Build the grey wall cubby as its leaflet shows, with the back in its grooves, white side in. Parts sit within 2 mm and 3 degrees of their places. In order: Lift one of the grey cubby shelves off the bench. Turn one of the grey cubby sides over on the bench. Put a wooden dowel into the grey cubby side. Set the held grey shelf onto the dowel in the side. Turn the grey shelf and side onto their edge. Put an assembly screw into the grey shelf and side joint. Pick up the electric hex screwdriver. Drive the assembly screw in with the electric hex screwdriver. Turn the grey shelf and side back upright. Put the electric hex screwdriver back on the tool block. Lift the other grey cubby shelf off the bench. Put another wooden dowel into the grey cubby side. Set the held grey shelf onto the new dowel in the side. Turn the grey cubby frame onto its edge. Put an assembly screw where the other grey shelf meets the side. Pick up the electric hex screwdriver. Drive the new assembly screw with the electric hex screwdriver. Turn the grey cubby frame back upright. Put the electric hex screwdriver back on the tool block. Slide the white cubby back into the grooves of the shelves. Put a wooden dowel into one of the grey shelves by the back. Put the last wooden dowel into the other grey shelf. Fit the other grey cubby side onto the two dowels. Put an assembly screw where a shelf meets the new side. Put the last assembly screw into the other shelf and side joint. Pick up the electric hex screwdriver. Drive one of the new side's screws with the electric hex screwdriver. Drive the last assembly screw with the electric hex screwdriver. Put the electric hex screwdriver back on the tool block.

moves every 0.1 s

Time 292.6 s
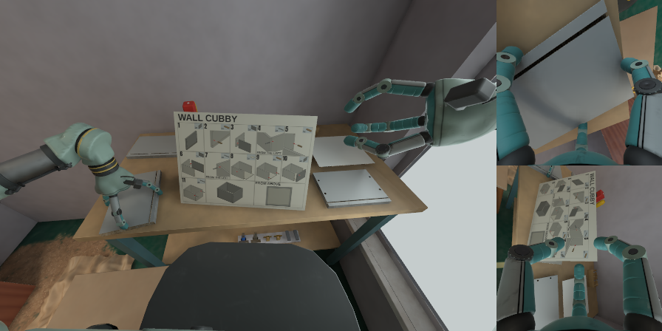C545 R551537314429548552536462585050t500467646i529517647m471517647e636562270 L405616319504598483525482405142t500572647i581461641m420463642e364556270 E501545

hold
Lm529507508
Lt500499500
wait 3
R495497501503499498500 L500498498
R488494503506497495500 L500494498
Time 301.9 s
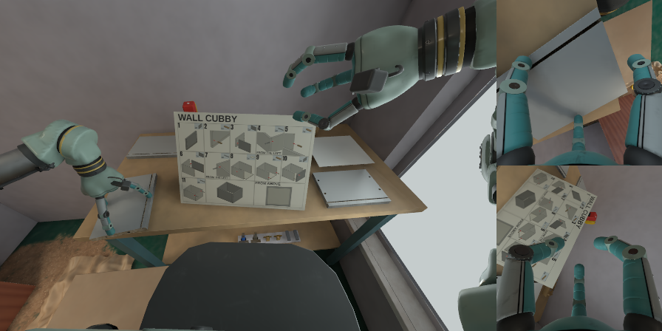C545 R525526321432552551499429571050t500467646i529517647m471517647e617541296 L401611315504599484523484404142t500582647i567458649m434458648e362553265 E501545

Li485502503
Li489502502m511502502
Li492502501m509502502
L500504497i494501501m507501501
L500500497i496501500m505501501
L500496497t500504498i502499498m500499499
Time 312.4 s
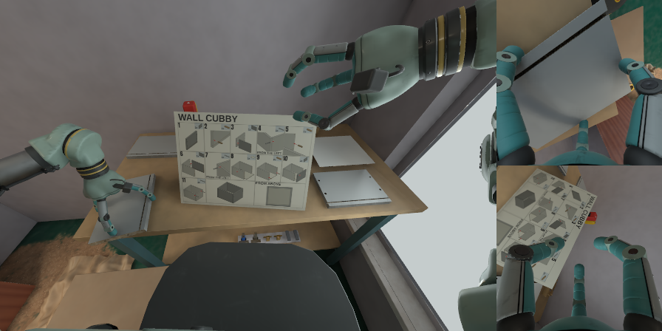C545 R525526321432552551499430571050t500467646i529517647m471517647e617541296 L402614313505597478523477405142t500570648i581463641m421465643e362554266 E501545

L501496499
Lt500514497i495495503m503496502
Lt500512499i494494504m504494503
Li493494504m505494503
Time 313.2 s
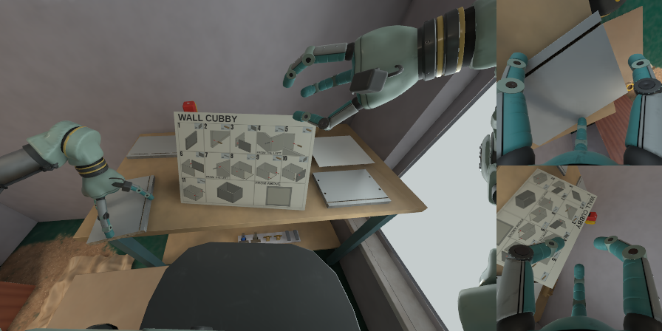C545 R525526321432552551499430571050t500467646i529517647m471517647e617541296 L402612313504598478524478405142t500583647i574457646m423463646e362554266 E501545

L499510500i491500503m511493503
L499513500t500504498i494498501m508491501
L499513500t500512492i503494495m500486494
Lt500520486i513488487m491481487
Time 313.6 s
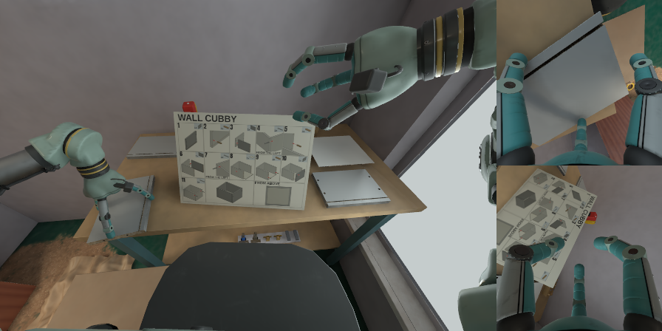C545 R525526321432552551499429571050t500467646i529517647m471517647e616541296 L402613314503598479524479405142t500586645i574456645m421461644e362554267 E501545

Li516488485m490480485
L498508499t500510492i514494489m492482486
Li507500496m495489491
Lm495491492
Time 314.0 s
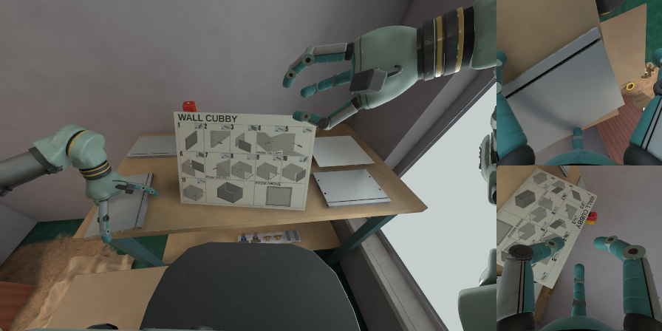C545 R525526321432552551499430571050t500467646i529517647m471517647e617541296 L402615313502598479525479405142t500603632i588447633m414446634e362555266 E501545

Lm494491491
hold
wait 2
Lm493493492
hold
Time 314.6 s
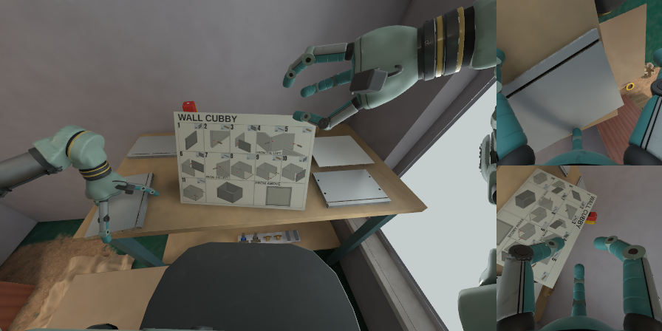C545 R525526321432552551499430571050t500467646i529517647m471517647e617541296 L402615313503598479525479405142t500603632i590448633m414444633e362555266 E501545

Lm493494492
hold
Lm494496493
Lm494496493
Lm494497493
hold
Lm493497493
Lm493498493
Lm492498493
Lm492498493
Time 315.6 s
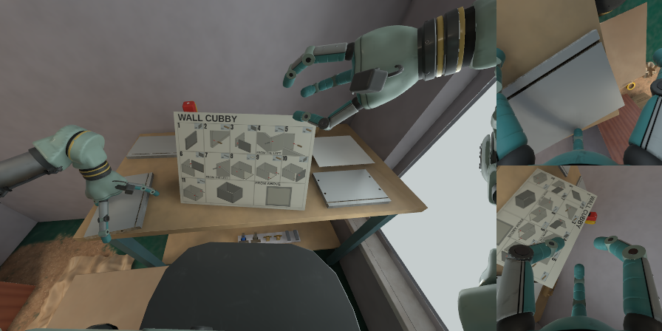C545 R525526321432552551499430571050t500467646i529517647m471517647e617541296 L402615313503598479523479405142t500603632i590448633m411447633e362555266 E501545

Lm492498493
Lm493498493
Lm493498493
L498503498
L496503499497499496500m493498493
L494503499495500495500e501498503
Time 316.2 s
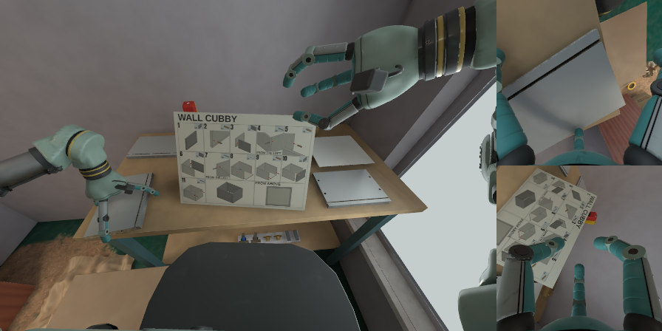C545 R525526321432552551499430571050t500467646i529517647m471517647e617541296 L402615314503598479523479405142t500603632i590448633m411448633e362555266 E501545

L494505500493501494500m493498493e502489507
Re500501500 L492506500492501494500e504477511
Re500502500 L488506501492500494500e504468511
L487507500493499494500m493494492e505465509
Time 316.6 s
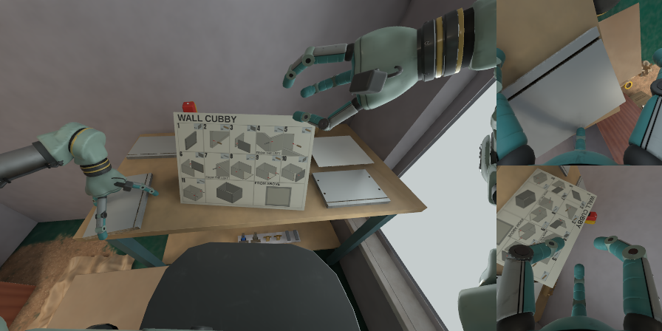C545 R525526321432552551499430571050t500467646i529517647m471517647e616541296 L400614315504596473521473406142t500603632i590448633m410453634e363549269 E501545

L487508499494498494500m493493492e505471508
L489509498m492492492e504481506
Le502491503
Lm493491492
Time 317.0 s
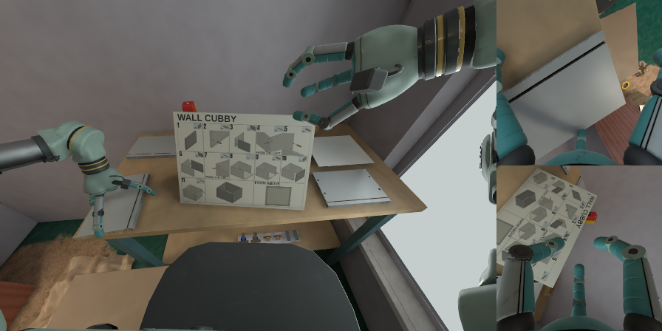C545 R525526321432552551499430571050t500467646i529517647m471517647e616541296 L397614315504596471522471407142t500603632i590448633m407452632e364540271 E501545

hold
Lm497492494
Lm499492495
Lm500492496
Lt500497502i499501501m502491497
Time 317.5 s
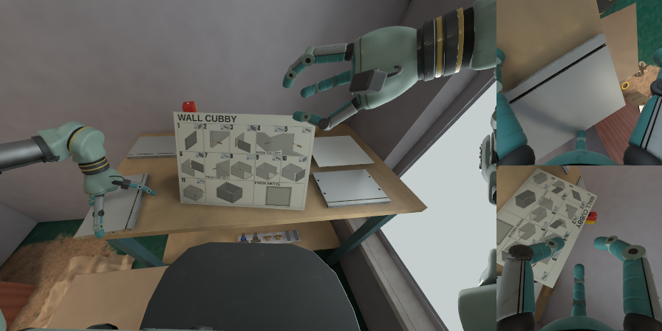C545 R525526321432552551499430571050t500467646i529517647m471517647e616541296 L397615315504596471523471407142t500603632i590448633m405451631e364540272 E501545

Lt500489508i491505507m511500506
Lt500487509i490506508m513502508
Lt500489508i491505507m513503509
L498507496t500490507i490506507m513503509
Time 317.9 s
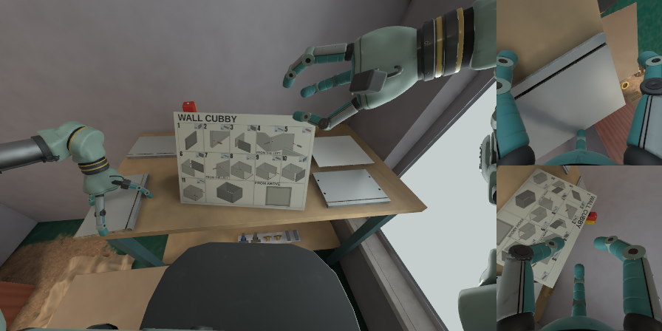C545 R525526321432552551499430571050t500467646i529517647m471517647e617541296 L397615315504596471523471407142t500590641i581453640m407451632e364540271 E501545

Lt500491506i488507507
Lt500492504i489507506m503496500
L498508496497500493500t500492502i489506505m502496500
L498508496t500494501i489506504
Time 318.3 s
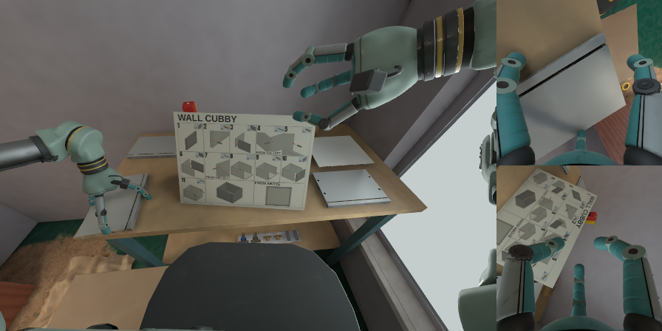C545 R525526321432552551499430571050t500467646i529517647m471517647e617541296 L397614315505596472523471407142t500581646i575457644m406451631e364540271 E501545

Lt500497500
Li493504503m503496501
Li491504502m503496501
Li491504502
Lm503496501
Lt500503499i486507505m511500507
Lt500485504i464520505m530512517
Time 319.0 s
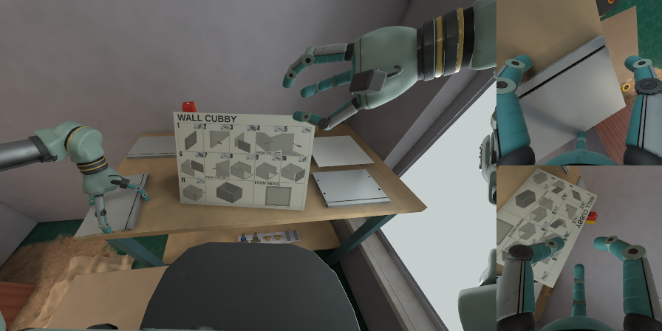C545 R525526321432552551499430571050t500467646i529517647m471517647e616541296 L397614315506596472522471407142t500578646i569461645m404450630e364540271 E501545

Lt500463504i439534496m553525521
Lt500451501i429539483m567533518
Lt500461497i438531478m568532515
Lt500478497i441521476m572530514
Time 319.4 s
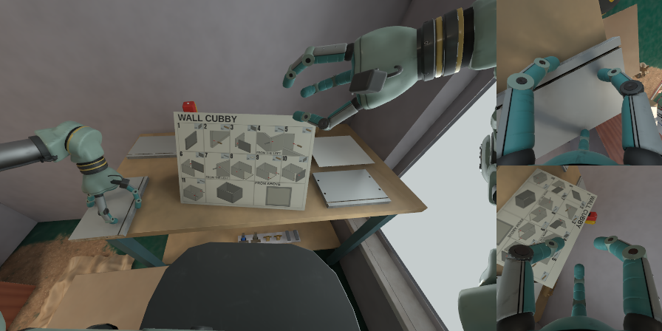C545 R525526321432552551499430571050t500467646i529517647m471517647e617541296 L397615316505596471523471407111t500536649i548490649m403458631e364540271 E501545

Lt500490500i444514478m572528515
Lt500501502i452508485m564522517
Lt500510502i460501491m555517517
Lt500518502i469496496m545512517
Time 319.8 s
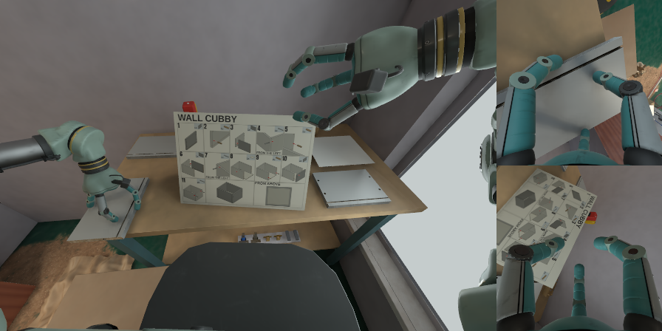C545 R525526321432552551499430571050t500467646i529517647m471517647e617541296 L397615315505595469523469408108t500533650i549494649m404459632e365540272 E501545

Lt500525502i479490499m536507516
Lt500543494i512474498m513495506
Lt500517497i499482497m558523514
Lt500504495i506478496m560523513
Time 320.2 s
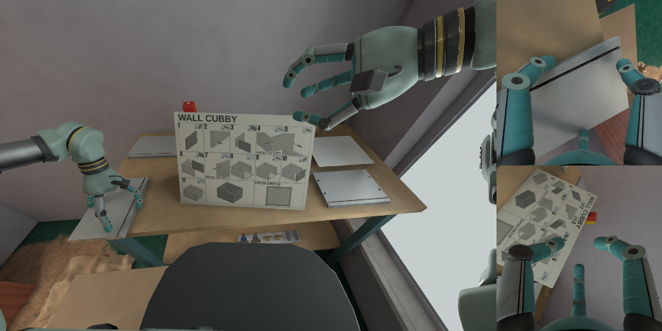C545 R525526321432552551499429571050t500467646i529517647m471517647e617541296 L397615315505595470523470407139t500572649i554482648m406458632e365540272 E501545

L500506497t500499498i511478496m558521514
L501504495t500505498i507480497m555516512e500500500
L501501494i501483499m554514511e500496499
L502497494i495488501m555513509e501490499
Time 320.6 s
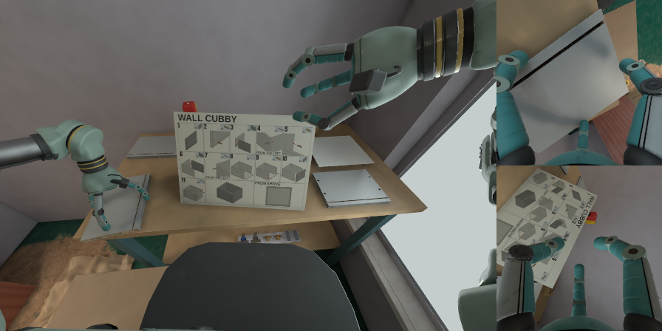C545 R525526321432552551499430571050t500467646i529517647m471517647e617541296 L396614316503596471522471407142t500572647i577461641m424467641e365538272 E501545

L502494494i487492503m553511507e502487500
L502492495i480495506m550508505e503483500
L501489496i472500509m546505503e504479500
L501485496499499495500t500503500i470503513m541497504e507471501
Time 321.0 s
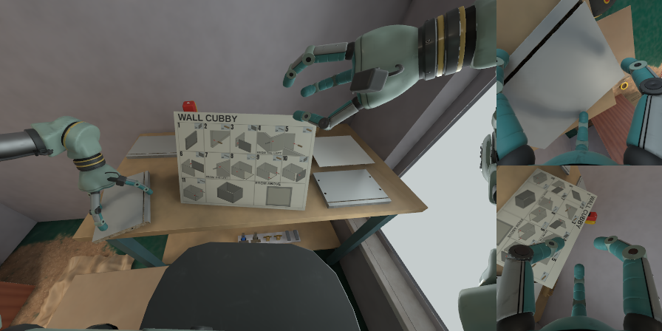C545 R525526321432552551499430571050t500467646i529517647m471517647e617541295 L397611314507595469521468407142t500573647i587448634m437474648e366533271 E501545

L501482497t500518495i478501511m525486504e507472501
L501480498t500526489i485499507m511477499
L501483498501499500500t500526486i488499505m500475494
Li488499505m496479492
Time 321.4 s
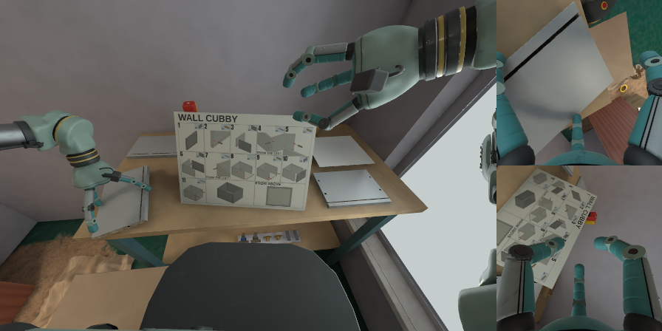C545 R525526321432552551499430571050t500467646i529517647m471517647e617541295 L398607314509594468521467408142t500596638i586444634m434453646e368526271 E501545

Li490499504m495483491
Li502503500m485494491
Li509503497m480502492
Li511503495m482506494
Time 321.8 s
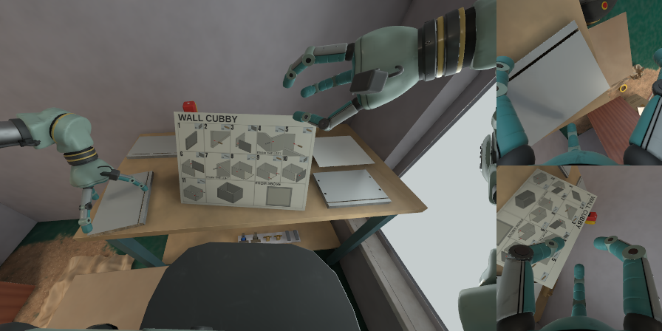C545 R525526321432552551499430571050t500467646i529517647m471517647e617541295 L398606314509595469521468408142t500604632i581446637m423441637e368525270 E501545

Li508502496m489505496
Lm494505498
hold
hold
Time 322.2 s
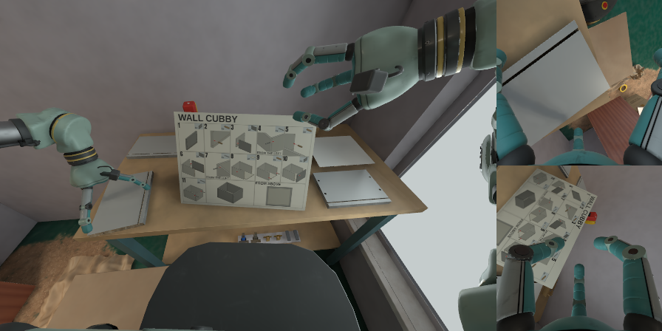C545 R525526321432552551499430571050t500467646i529517647m471517647e617541295 L398606314509595469521468408142t500604632i589448633m411448633e368525270 E501545

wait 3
L501503502t500500499i502500499m499499499
L501507505500499501500e502507508
L501513507500498501500e502512510
L501518506e501517510
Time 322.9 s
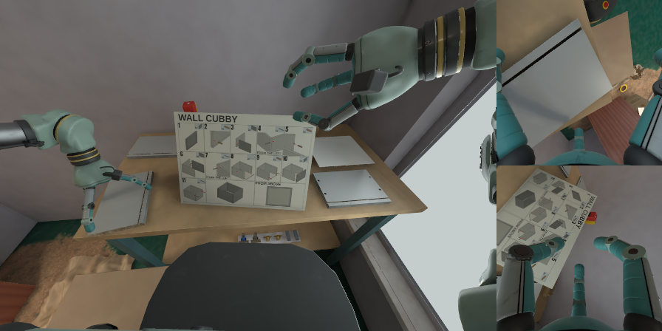C545 R525526321432552551499430571050t500467646i529517647m471517647e617541296 L398607315509595469522468408142t500603631i590448633m411448633e368527272 E501545

L501520504501498501500m499500499e500518508
L501519501e499518506
L500516500e499516505
L500512499e499512503
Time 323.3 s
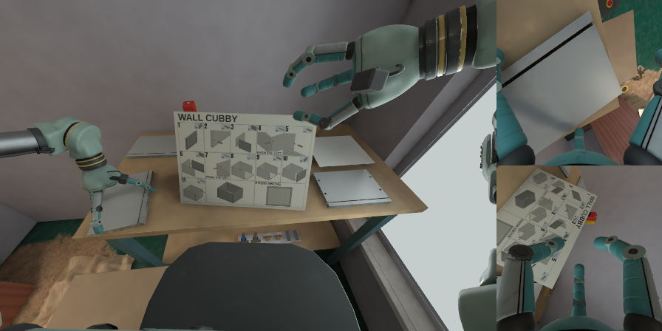C545 R525526321432552551499430571050t500467646i529517647m471517647e617541295 L398613316509595470524468408142t500603631i590448632m411449633e368532273 E501545

L501507499m498499499e500510504
L501503499e501506504
hold
hold
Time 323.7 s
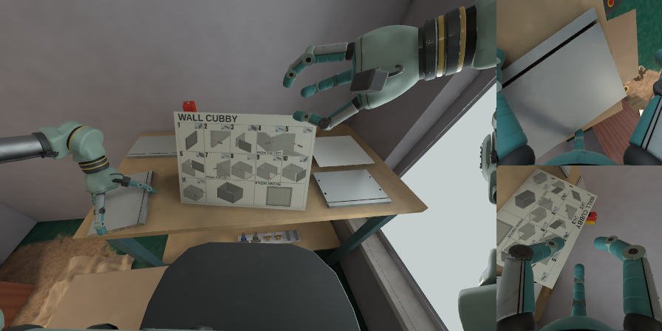C545 R525526321432552551499430571050t500467646i529517647m471517647e617541295 L398616316508595470524469408142t500603631i590448632m409448632e367534273 E501545

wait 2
Lt500493506i492504506m507504505
Lt500490509i489506508m511506508
Lt500490509i490506508
Lt500489508i491505507m509505507
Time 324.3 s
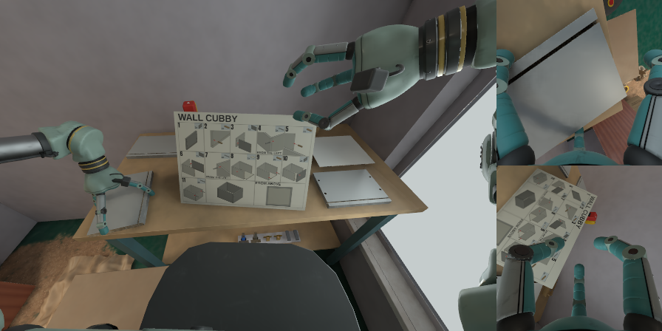C545 R525526321432552551499430571050t500467646i529517647m471517647e617541295 L398615317508595470524469408142t500595639i583452638m415451637e367534273 E501545

Lt500488508i499500500m502501501
Lt500488506i500500499
Lt500490503
Lt500492501
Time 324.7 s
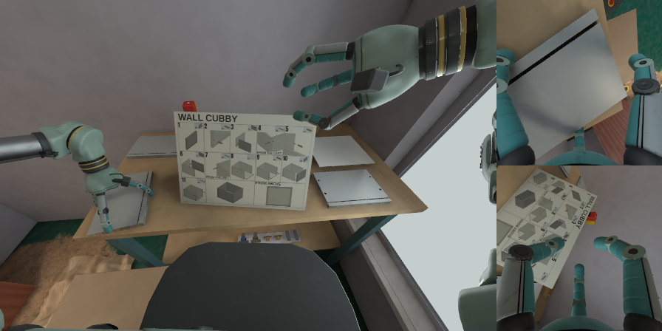C545 R525526321432552551499430571050t500467646i529517647m471517647e617541295 L398615316508595470524469408142t500583646i584452638m415452637e367534273 E501545

Lt500496500m501500501
Lt500499500i500499500
Lt500501500
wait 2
Lt500506498i494503504m508504505
Lt500490503i474515511m528516512
Lt500468504i450529511m552530512
Lt500451502i431539504m571540504
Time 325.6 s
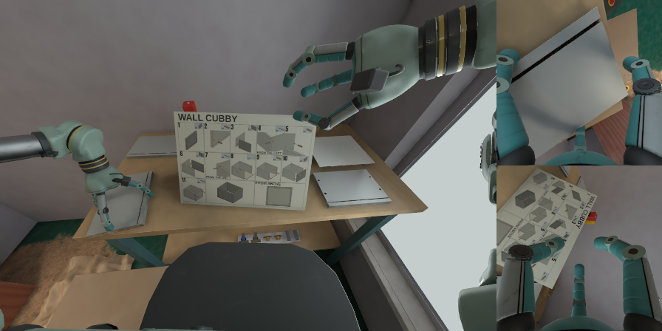C545 R525526321432552551499430571050t500467646i529517647m471517647e617541295 L398615317508595470524469408142t500569649i580460640m418459640e367534273 E501545

Lt500460499i431534501m571535502
Li431526499m571527499
Lt500486499i431522498m572522498
hold
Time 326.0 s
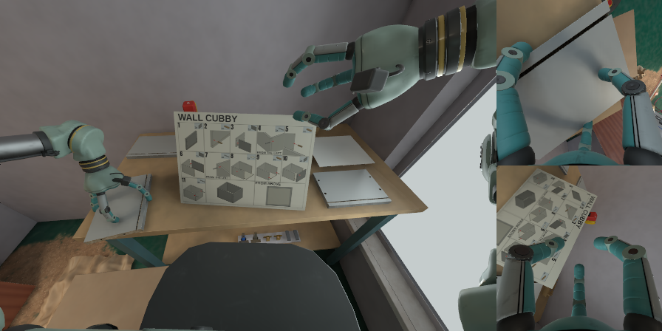C545 R525526321432552551499430571050t500467646i529517647m471517647e617541295 L398615316508595468524467409122t500540650i579474643m419475642e367533274 E501545

Lt500492499i433520499m570519499
Lt500497500i439515502m564515503
Lt500505501i447510505m556510506
Lt500513501i457504507m546504508
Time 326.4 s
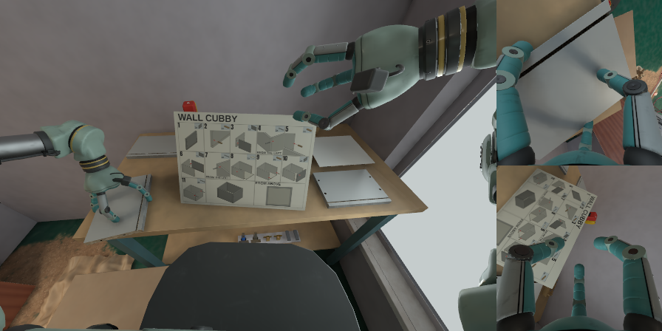C545 R525526321432552551499430571050t500467646i529517647m471517647e617541295 L398615316508594468524467409121t500538650i579475643m419476642e368534274 E501545

L500500499t500521500i467498507m536498508
Lt500526498i477493506m525493507
Lt500526496i487487503m515487504
L500497500t500518496i482495505m518492505
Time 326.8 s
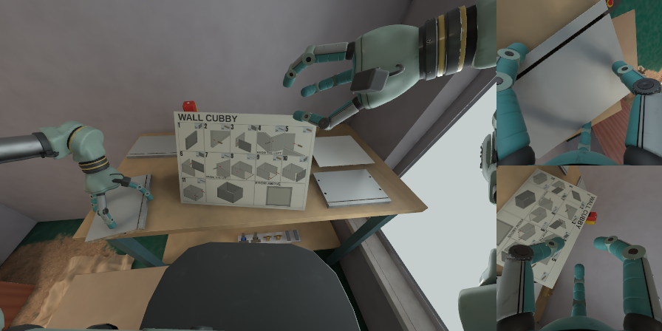C545 R525526321432552551499430571050t500467646i529517647m471517647e617541296 L398615316508595470524468408142t500566649i581467641m419470642e367534274 E501545

L500496500t500507497i479499506m522495505e500503501
L500494500i475503508m526499507e499505500
L500491500i472503508m529501507e499505500
L500489499i468504508m532503508e499505500
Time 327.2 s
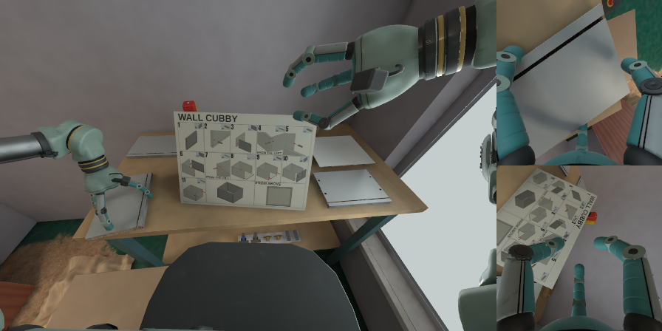C545 R525526321432553551499430571050t500467646i529517647m471517647e617541295 L398615316508595469524468408142t500573647i581463641m419462641e367535273 E501545

L501489499i465505509m535503508e499503499
L501490499i462505508m539504508e499503499
Li458506508m542505508e500503501
Li455507508m546505508
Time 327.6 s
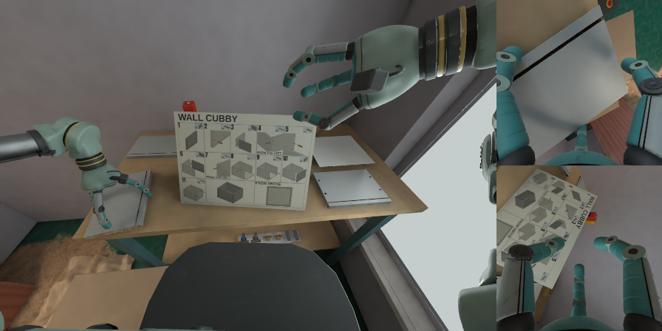C545 R525526321432552551499430571050t500467646i529517647m471517647e617541295 L398612316509595470524468408142t500573646i581462641m420461640e366536272 E501545

Li452507508m549506507
Li449508508m552507507
Li445508507m554510507
Li442509506m557511506
Li439509505m559512505
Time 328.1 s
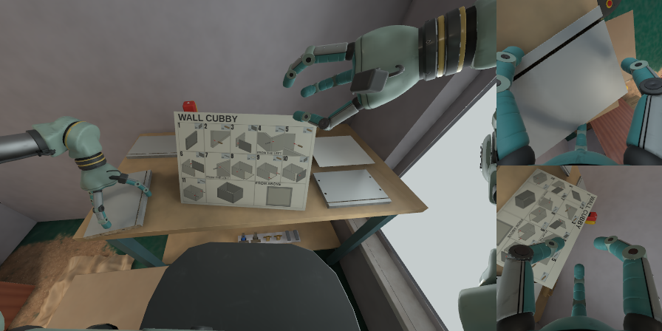C545 R525526321432552551499430571050t500467646i529517647m471517647e617541295 L398612316509595470524468408142t500573646i580463641m420461641e366536272 E501545

L501497499i437509505m562512505
Li436508505
Li436507505m563511505
Li435507504
